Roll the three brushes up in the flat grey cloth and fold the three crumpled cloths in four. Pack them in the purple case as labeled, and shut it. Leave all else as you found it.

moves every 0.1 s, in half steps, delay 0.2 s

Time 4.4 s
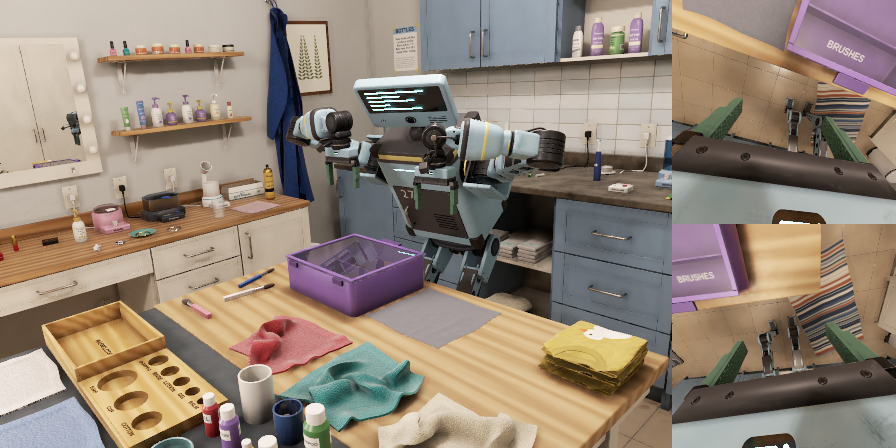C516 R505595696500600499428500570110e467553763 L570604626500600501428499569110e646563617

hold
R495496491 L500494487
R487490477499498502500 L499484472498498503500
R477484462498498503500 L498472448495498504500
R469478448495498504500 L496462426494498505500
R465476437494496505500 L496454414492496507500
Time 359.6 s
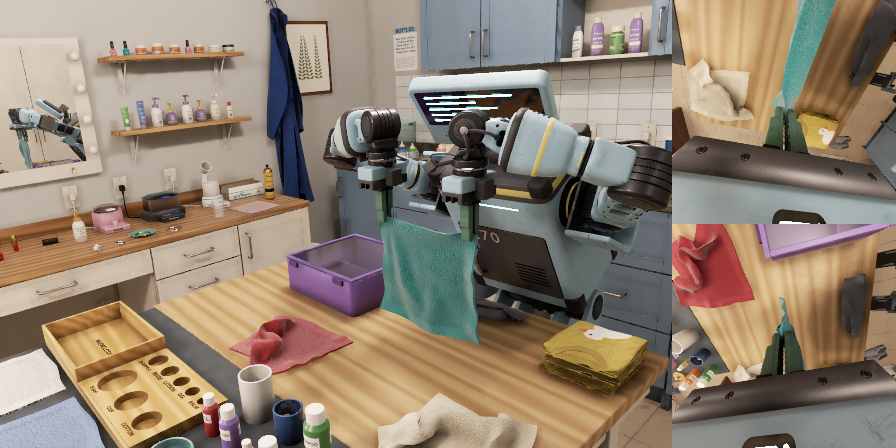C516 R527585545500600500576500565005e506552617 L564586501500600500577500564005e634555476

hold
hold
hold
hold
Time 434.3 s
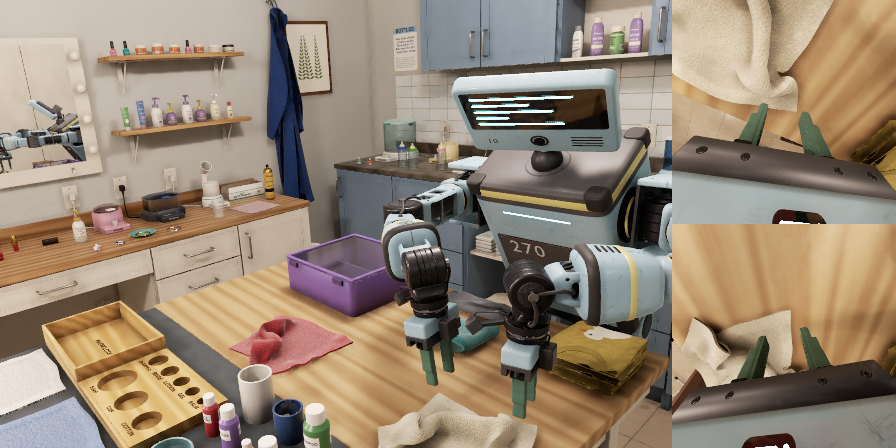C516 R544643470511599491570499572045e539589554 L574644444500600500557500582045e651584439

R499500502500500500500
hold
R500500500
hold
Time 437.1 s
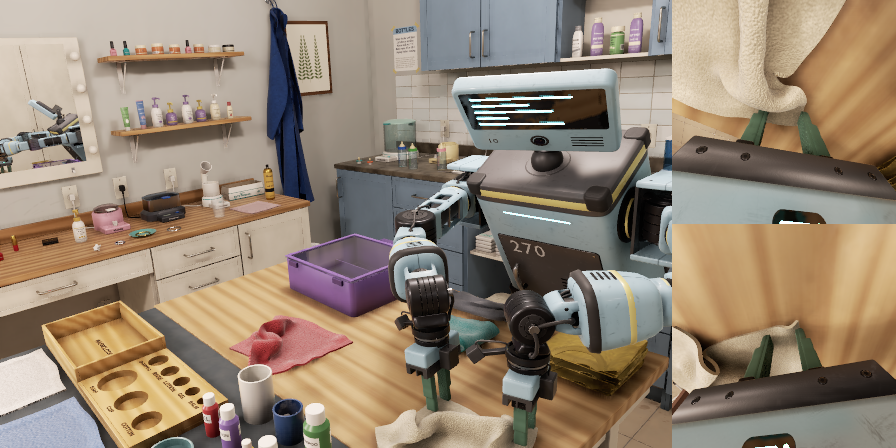C516 R543655468507600493570501572038e545595549 L574657443500600500556500583041e651590439

R500508500
hold
L500506500
R500508500501502498495 L500506500500500500493
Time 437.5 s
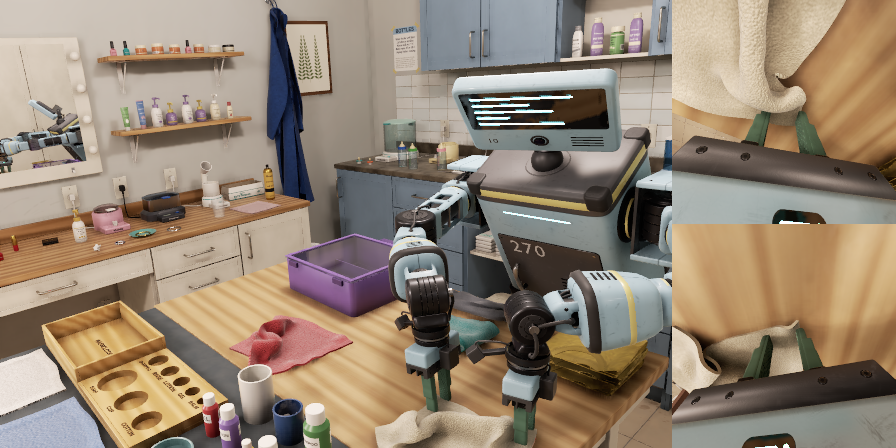C516 R543655468507600493569501572034e545595549 L574657443500600500556501583035e651591439

L500508500
hold
hold
R502508501500500500493 L501506498501500498494
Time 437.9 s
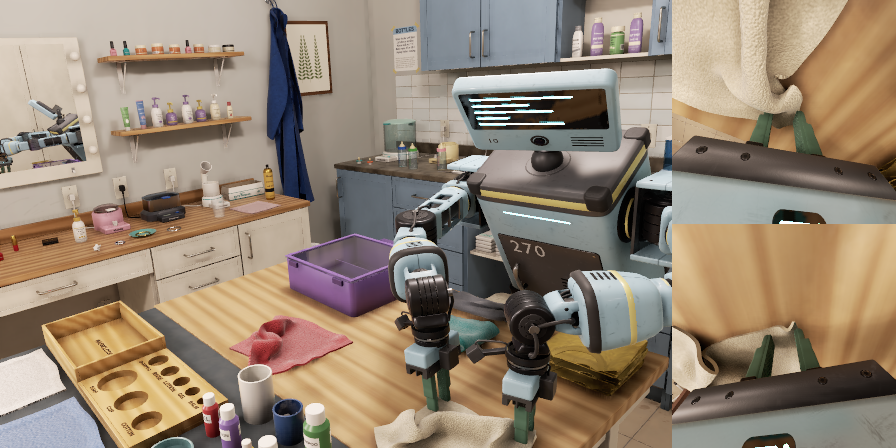C516 R542655468507600493570500571029e545595549 L574657443499600499556501583028e651591439

hold
L500508500
hold
R499508502501500498494 L501508498500500500494
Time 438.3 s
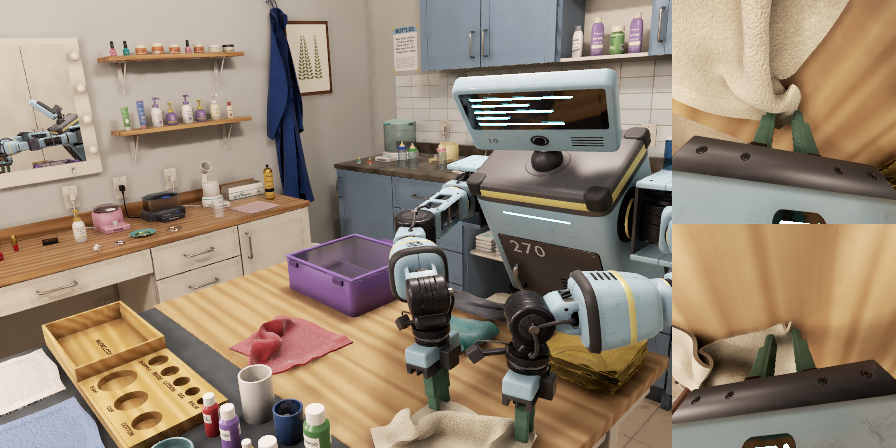C516 R543655468506599492570501571023e545595549 L574657443500600500556501583023e651591439

hold
hold
L502506501501500498500
R500508500501500498493 L502508501501500498493
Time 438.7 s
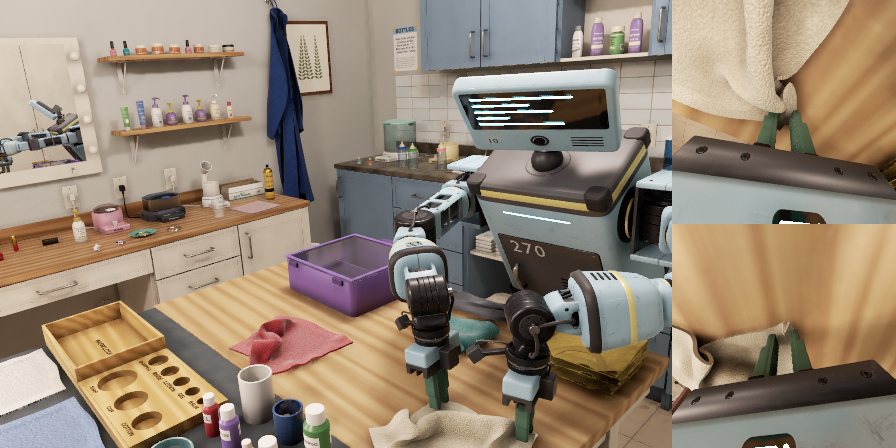C516 R543655468507599492570501571018e545595549 L574657443499600499556501583018e651591439

hold
L501508498
hold
R502508501500500500495 L501508498501500498496
hold
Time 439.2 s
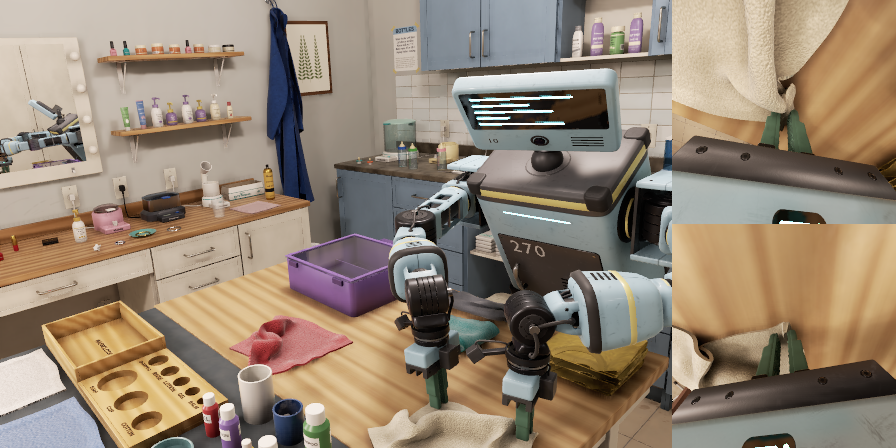C516 R542655468507599492570500572012e545596549 L574657443499600500556501583012e651591439

hold
hold
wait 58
R500508500501500498497 L500510500500500500497
hold
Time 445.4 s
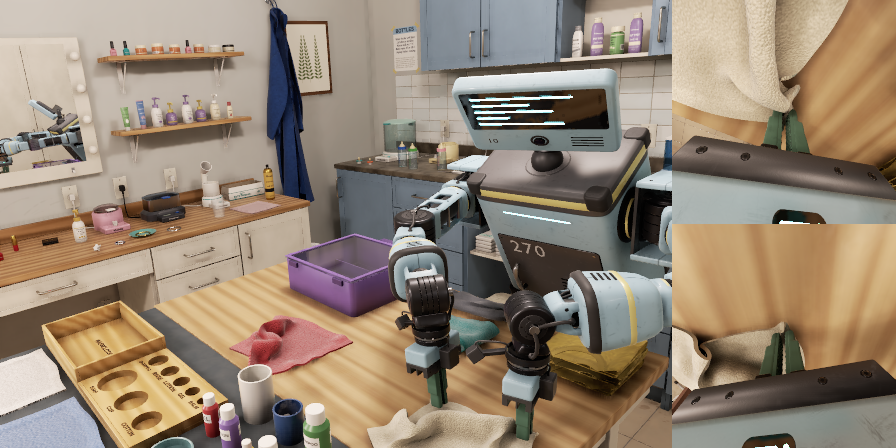C516 R543655468507599492570501571006e544595549 L574657443500600500556500583007e651591439

hold
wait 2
R499496504502500501500 L503498500501502498500
R500484510503502502500 L506484499501506498500
R501468516505504504500 L507466501501508498500
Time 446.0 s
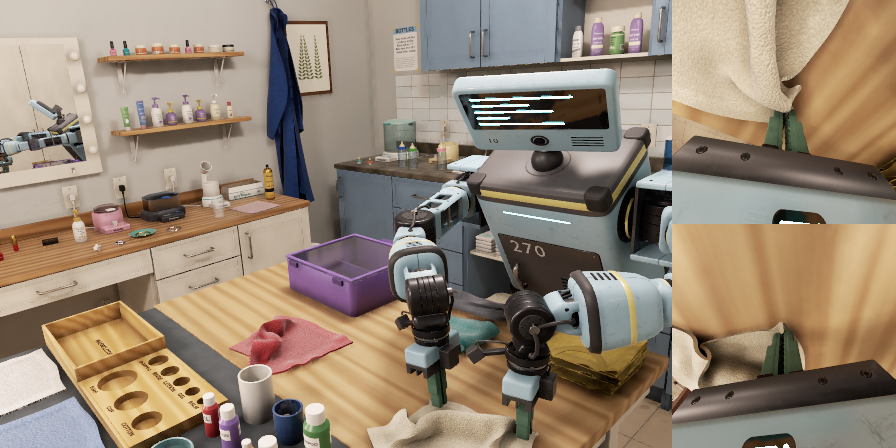C516 R543655468507599493570500571004e545596549 L574657443499600500556501583006e651591439

R503452520505504504500 L509450502501512498500
R503448525505504504500 L509446502500512500500
R505450526505504504500 L509450502500512500500
R506452528504504501500 L509452505500512500500
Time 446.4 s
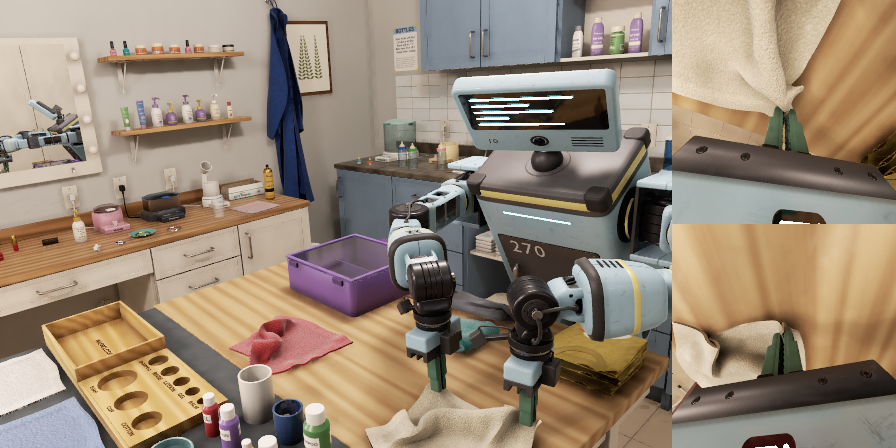C516 R543647472504600495572500570003e541591551 L576649444500600501562499578006e652588439

R506452528504504501500 L509452507500512500500e508474499
R507452531503504502500 L509452505500512500500e507470501
R508454529503504502500 L509454505501514498500
R506452528503506502500 L509454505500514500500
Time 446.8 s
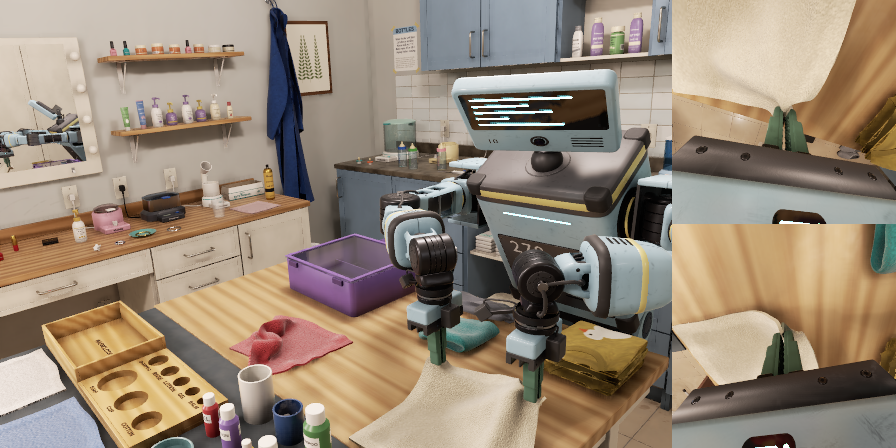C516 R544637478502600498574500568003e537585555 L578639445500600500568500573006e655583438

R508460529 L512460504498512499500
R507462523502502501500 L508460503500510500500
R504472518502502501500 L505472504
R501486508502502501500 L502488501500504500500
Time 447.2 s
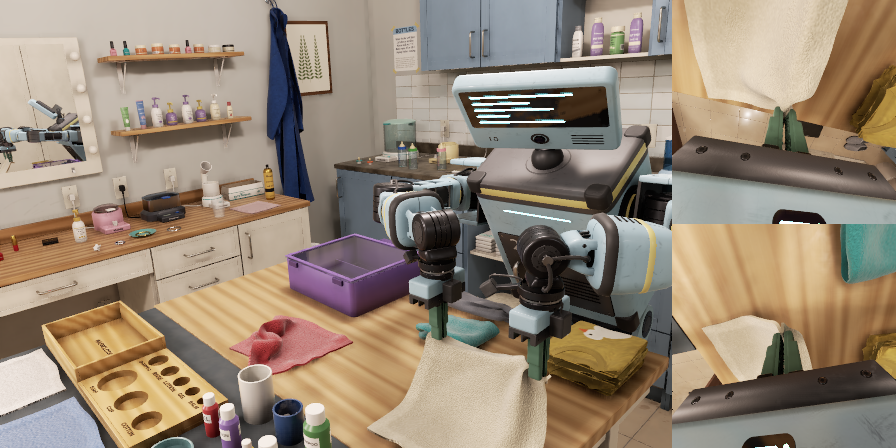C516 R546627484501600500576500565003e533579560 L580629445500600500575500566006e656579439

hold
L500500500
hold
hold
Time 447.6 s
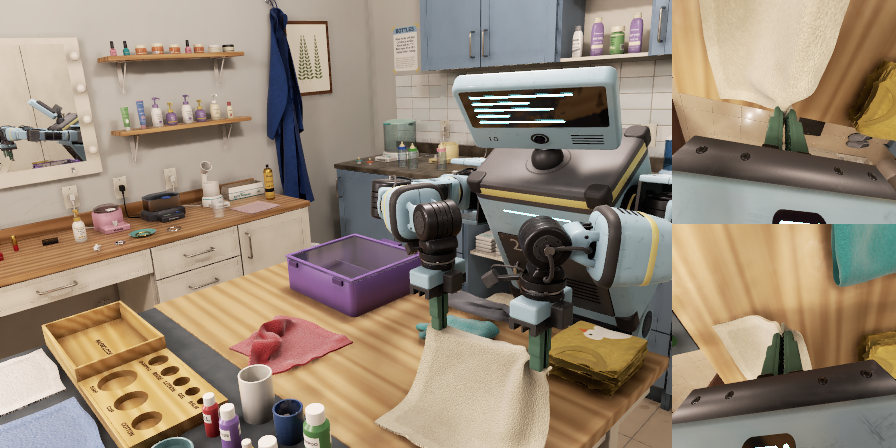C516 R546625485500600500576500565003e532577561 L580626446500600500576499564006e657577439

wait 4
R502486504 L503486502
R507470508 L507470508
R510452513 L510452513
R512444517 L512442517
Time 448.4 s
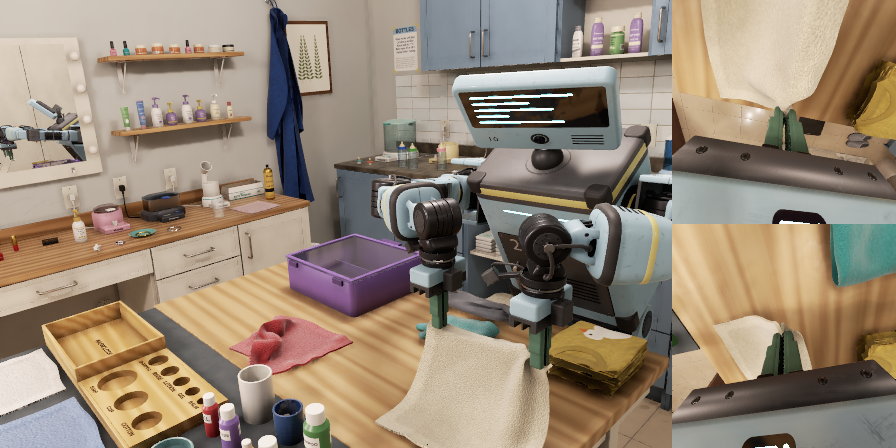C516 R547623486500600500576500565003e532576561 L580624446500600500577500564006e657577439

R511436519 L512436517e505464506
R512436517 L514436518
R515438519 L515438519
R518436519 L517436521498500499500
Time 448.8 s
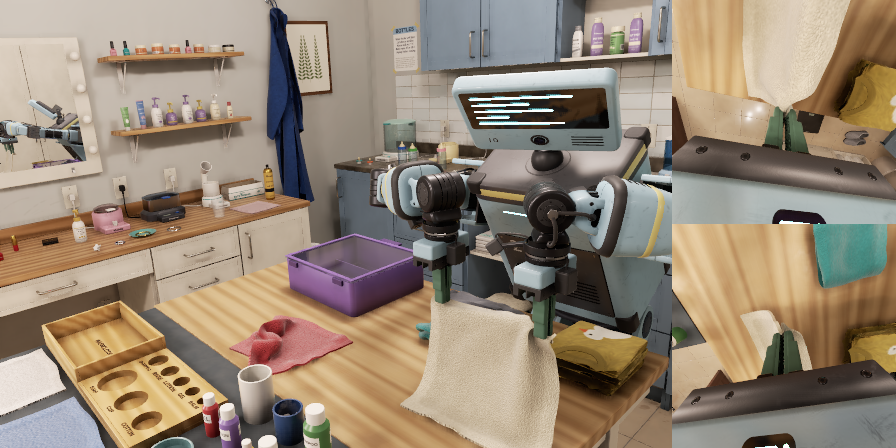C516 R549611489500600500576500565003e532570563 L583612450500600500576500564006e658571439

R521442522e508446516 L521442522
R524444524e508446519 L524444524500500500500
R528444526e508456516 L530444526e518468506
R530450526e507468513 L532450524e523460510
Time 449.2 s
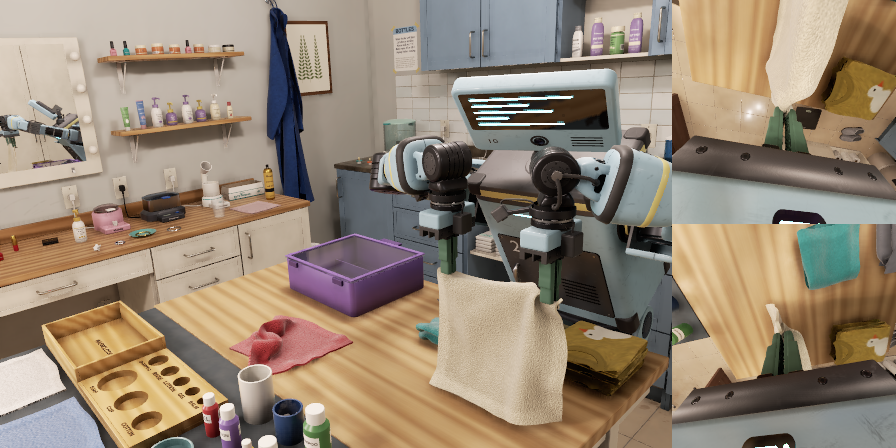C516 R554595494500600500576500565003e534559567 L587597455500600500576500565006e660564441

R524456521e509464515 L525458520e520466510
R518470516e510466513 L518470516e511480506
R509484507e507478508 L508484509
L503496502
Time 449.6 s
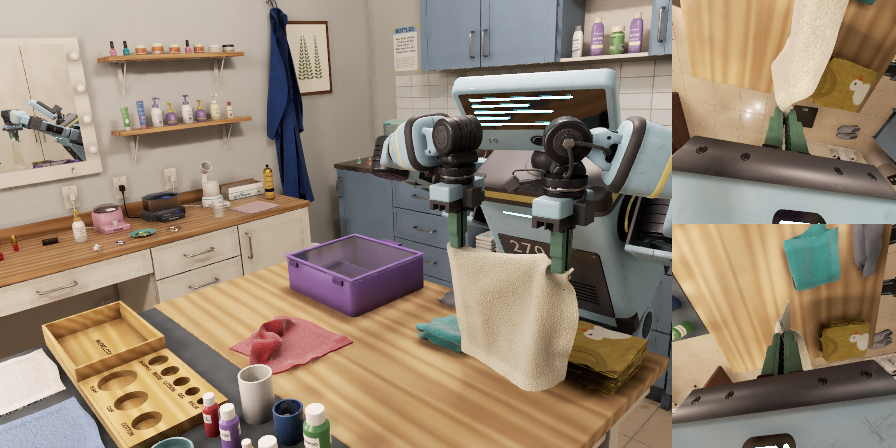C516 R559587499500600500576500565003e535553569 L593588459500600500576500565006e664558442

hold
hold
hold
hold
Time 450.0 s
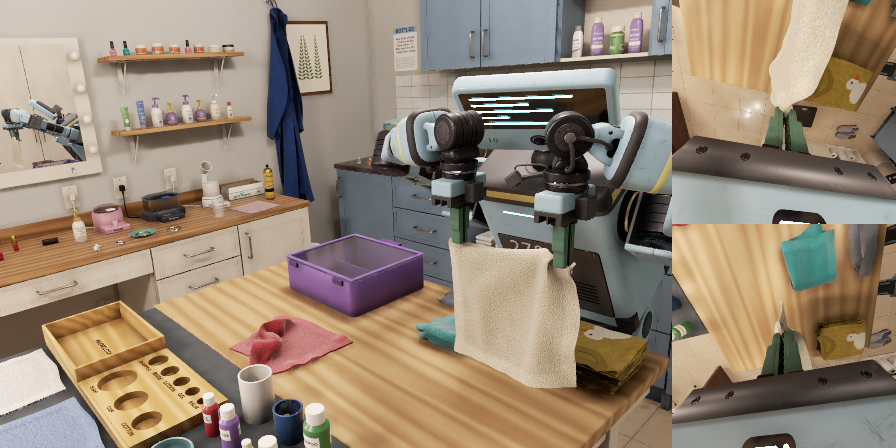C516 R560586499500600500576500564003e536551570 L593587460500600500576500565006e665557443

hold
hold
hold
hold
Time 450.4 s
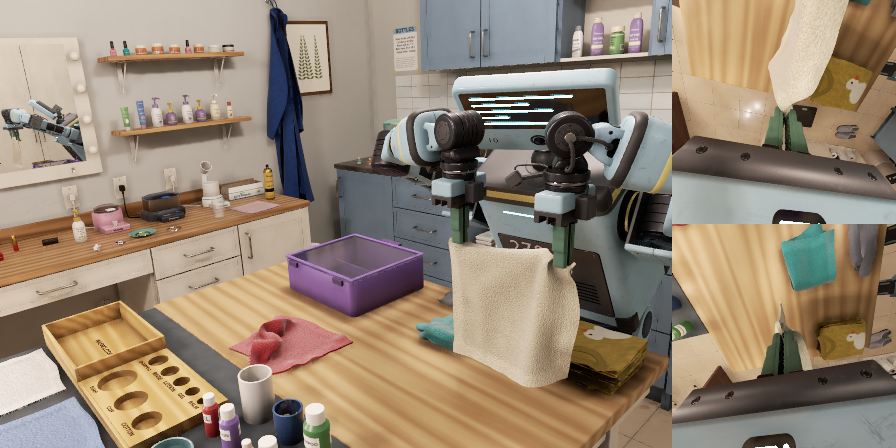C516 R560586499500600500576500565003e536551570 L593587460500600500576500565006e665557443

hold
hold
hold
hold
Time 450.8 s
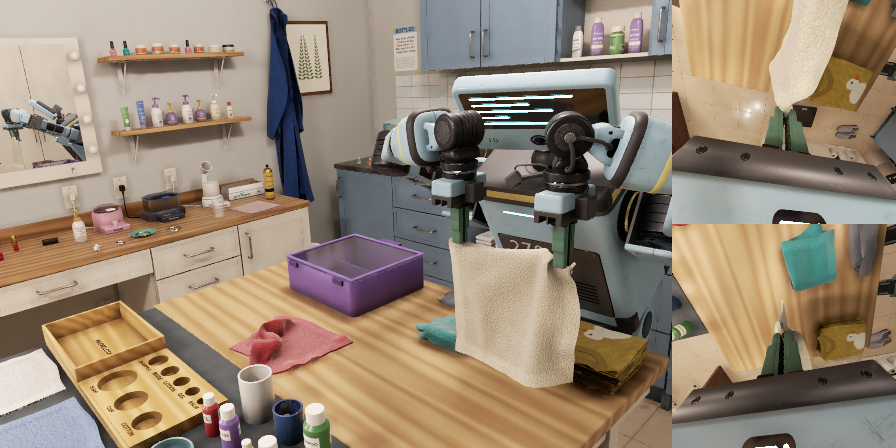C516 R560586499500600500576500565003e536551570 L593587460500600500576500565006e665557443

hold
hold
hold
hold
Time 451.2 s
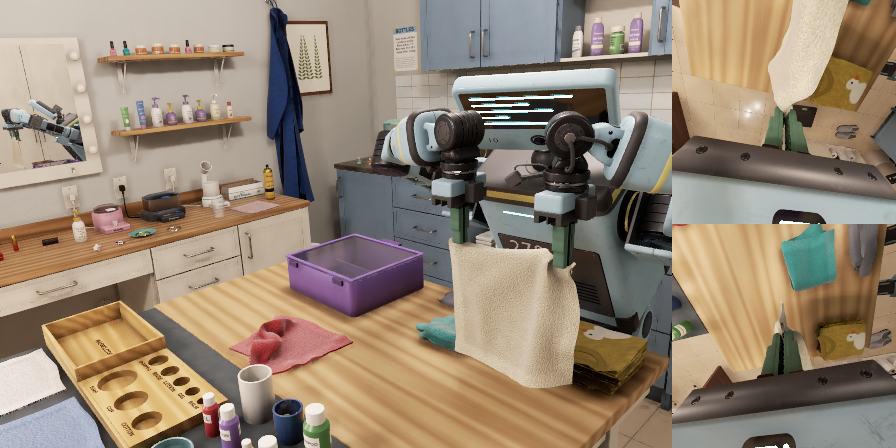C516 R560586499500600500576500565003e536551570 L593587460500600500576500565006e665557443

hold
hold
hold
hold
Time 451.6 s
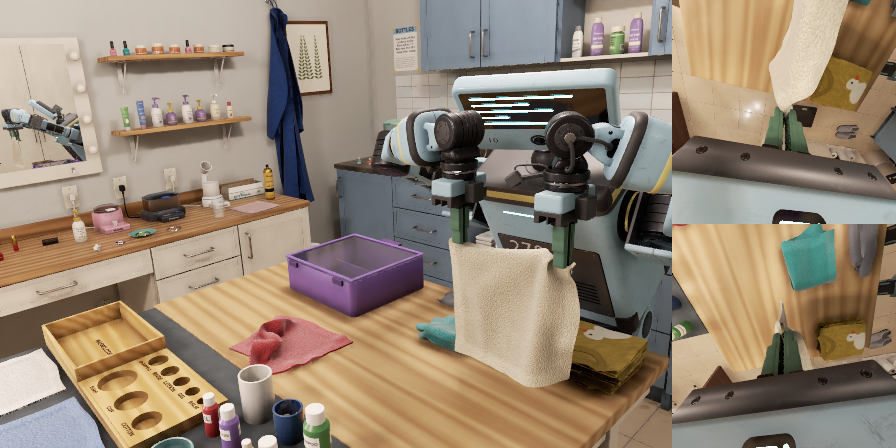C516 R560586499500600500576500565003e536551570 L593587460500600500576500565006e665557443

hold
hold
hold
hold
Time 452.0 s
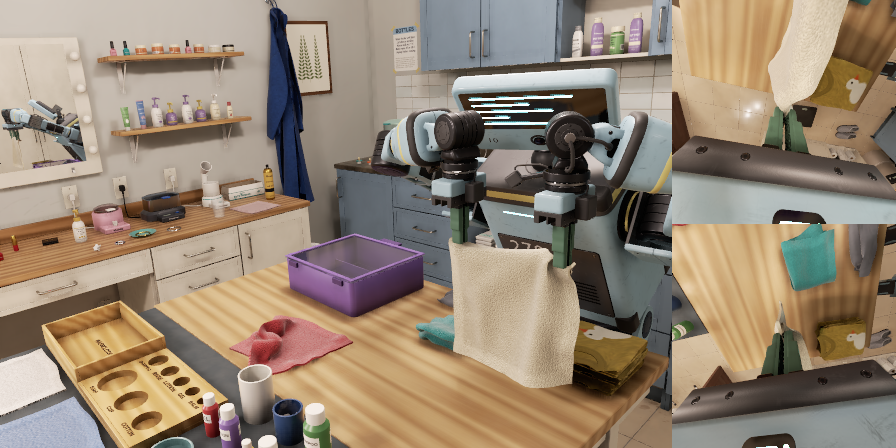C516 R560586499500600500576500565003e536551570 L593587460500600500576500565006e665557443

hold
hold
hold
hold
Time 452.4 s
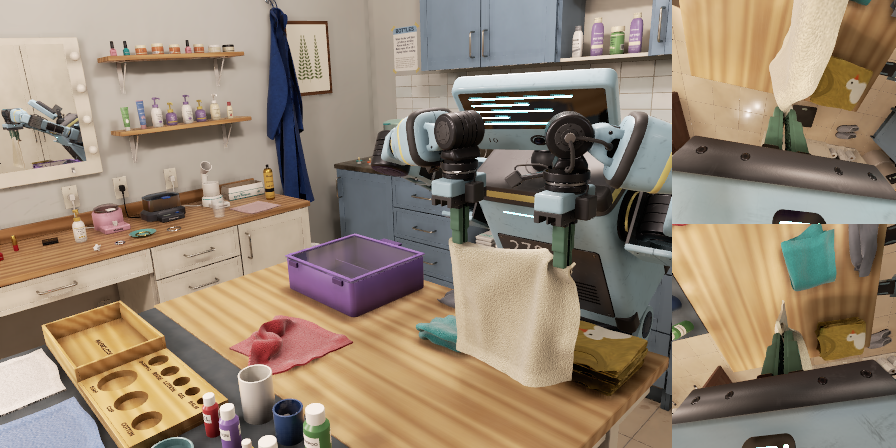C516 R560586499500600500576500565003e536551570 L593587460500600500576500565006e665557443

hold
hold
hold
hold
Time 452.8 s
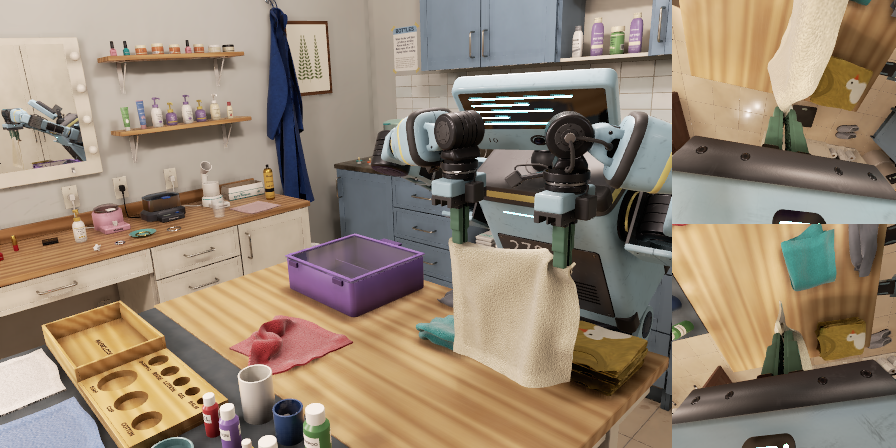C516 R560586499500600500576500565003e536551570 L593587460500600500576500565006e665557443

hold
hold
hold
hold
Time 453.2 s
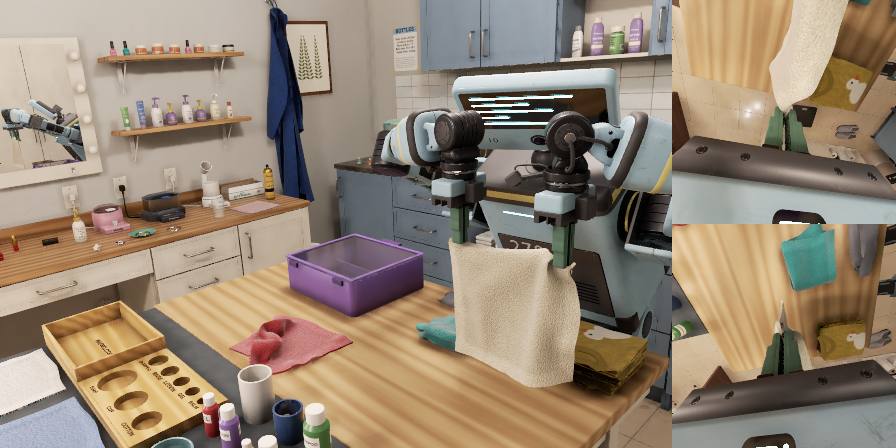C516 R560586499500600500576500565003e536551570 L593587460500600500576500565006e665557443

hold
hold
hold
hold
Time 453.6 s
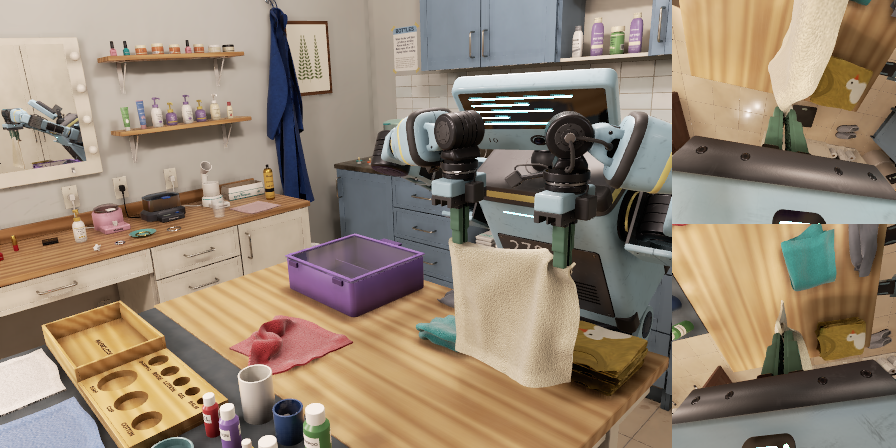C516 R560586499500600500576500565003e536551570 L593587460500600500576500565006e665557443

hold
hold
hold
hold
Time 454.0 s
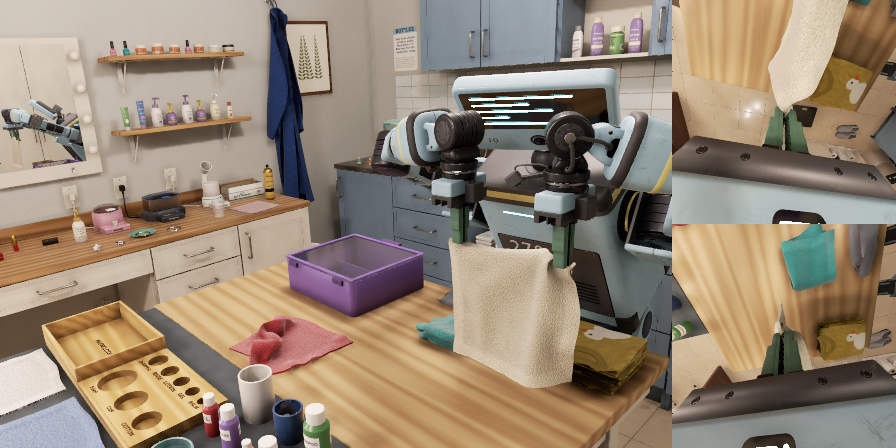C516 R560586499500600500576500565003e536551570 L593587460500600500576500565006e665557443

hold
hold
hold
hold
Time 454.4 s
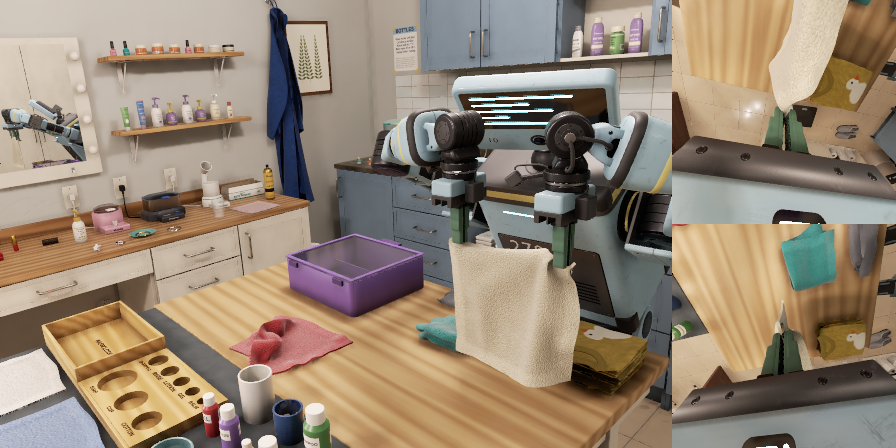C516 R560586499500600500576500565003e536551570 L593587460500600500576500565006e665557443

hold
hold
hold
hold
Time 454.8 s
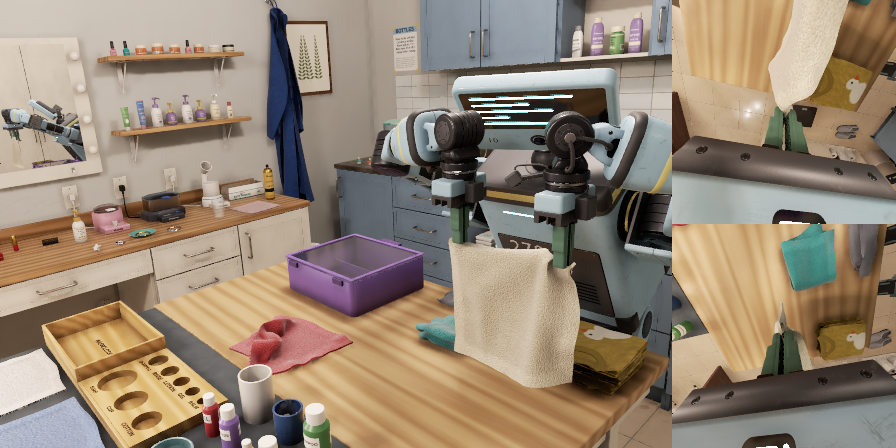C516 R560586499500600500576500565003e536551570 L593587460500600500576500565006e665557443

R502510501 L502510501
R503524502500502500500 L502524501
R500538500 L500540497
R494546495 L495548494
R486550489 L487548487
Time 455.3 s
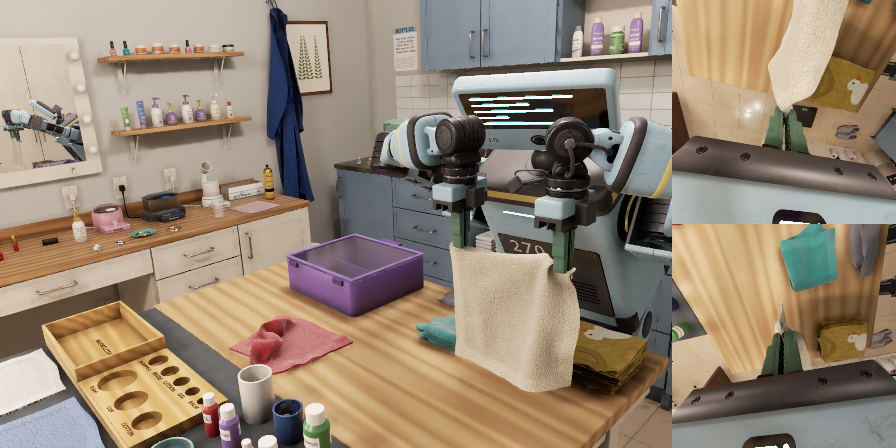C516 R561589500500600500577500564003e535552570 L594590460500600500576500565006e665558442

R479548484 L479546484
R473544479 L474542478499502502500
R470540477 L471540475
R470538474 L470538474e479508501
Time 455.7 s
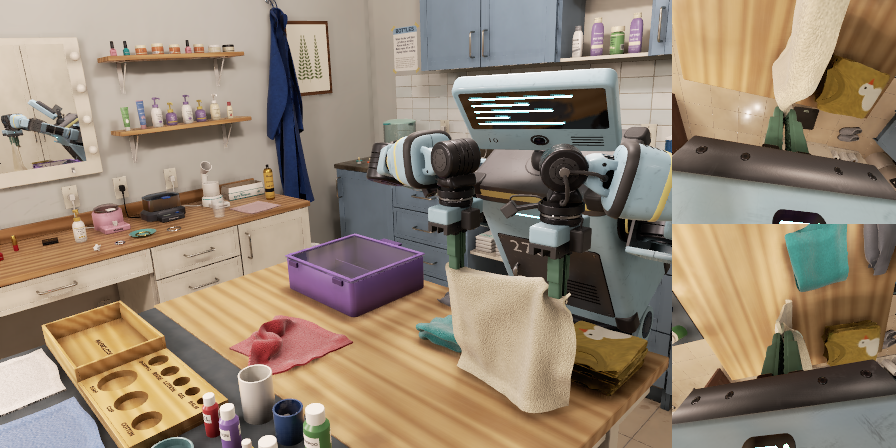C516 R557599497500600500577500564003e533557569 L590601457500600500576500565006e664563440

R468538473 L468536473500500500500
R468538473 L468534473
R468536473 L468536473
R468536473 L468536473
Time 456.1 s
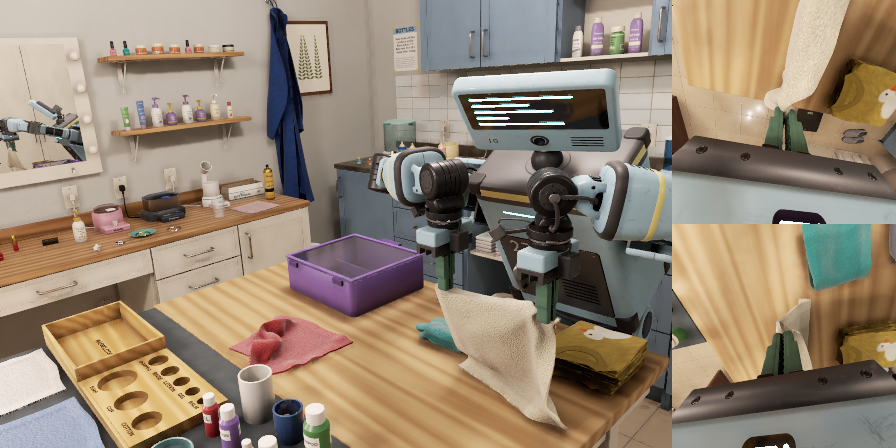C516 R550609491500600501577499564003e533564565 L583610451500600500577500564006e659567440

R470538474 L466536471
R467536474 L468536473
R467536474 L468536473
R468536473 L468536473
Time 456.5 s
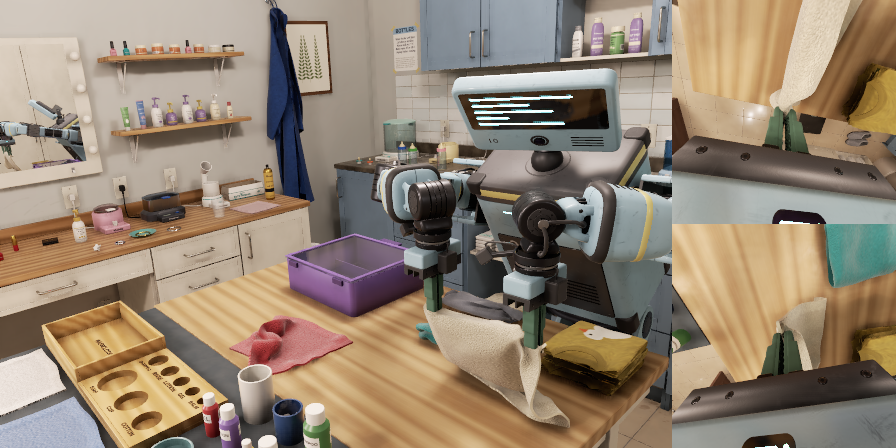C516 R543616485500600500577500564003e534568562 L577617446500600500577500564006e654570441

R468538473 L466534471
R468536473 L468536473
R470536474 L468534473e470512510
R474528478 L474528478e474508508
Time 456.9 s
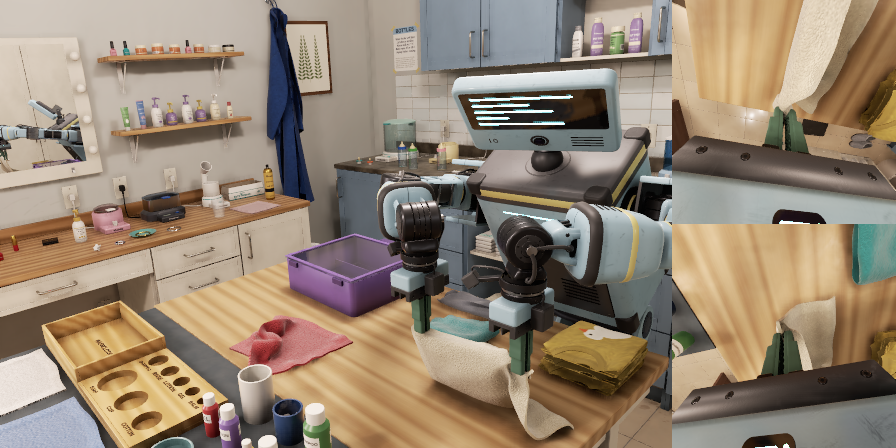C516 R536624480500600500577500564003e537573557 L570625440500600500577500564006e648574442

R482520484 L481518485e483506509
R491510493 L491510493
hold
hold
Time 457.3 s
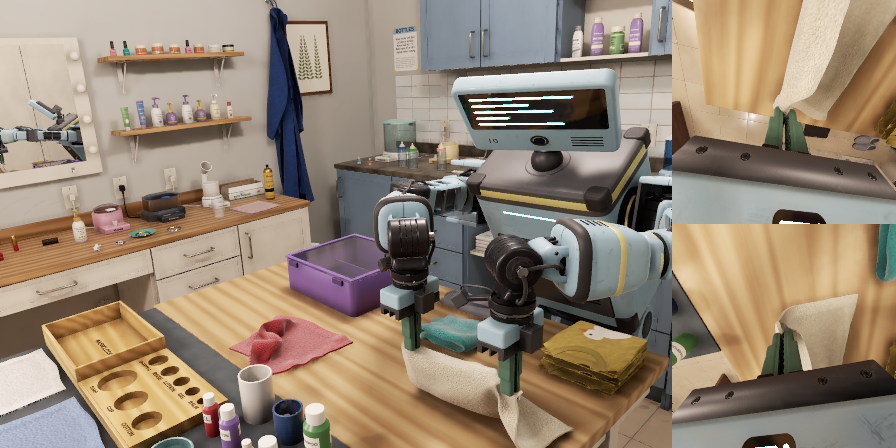C516 R531629475500600500577500564003e541578552 L565630435500600500577500564006e642577444

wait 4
L502500501
R506504505501502498500 L505504504502502497500
R514508511504504495500 L511510506504504495500
R525516517506506492500 L519516512506506492500
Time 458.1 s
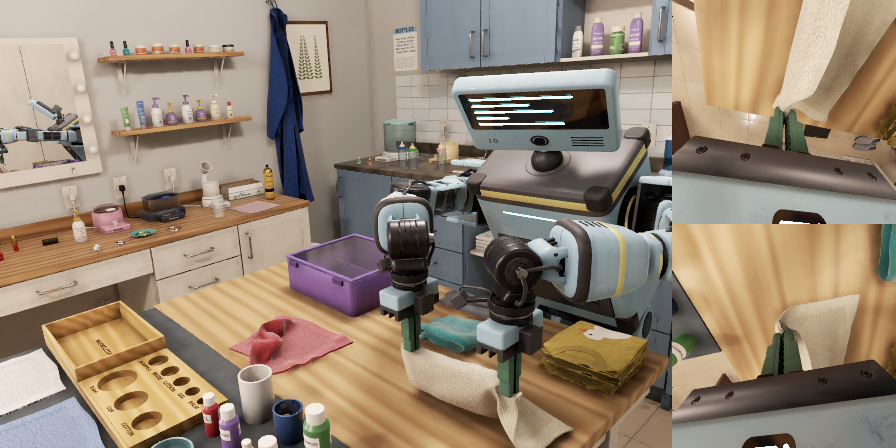C516 R531629475500600500577500564003e542578552 L565631436500600499577500564006e642577444

R531520522507506491500 L523520516509508492500
R534522524507506491500 L524522518510508490500
R534522524509508489500 L524524518509508489500
R533524523510508487500 L525526517507508488500
